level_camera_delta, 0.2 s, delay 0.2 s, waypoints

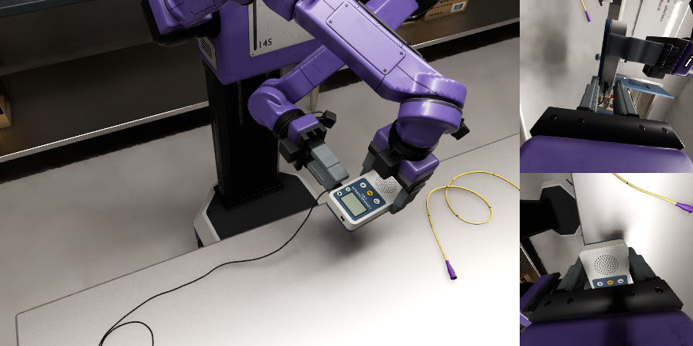R 210 583 497, -9 99 14, 52 17 -84, 70. L 129 575 508, 52 16 -84, 8 -99 -15, 28. Camera 691, -1 74 68, 100 1 0

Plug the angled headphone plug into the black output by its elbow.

R499498501500500500490 L501501498500500501472
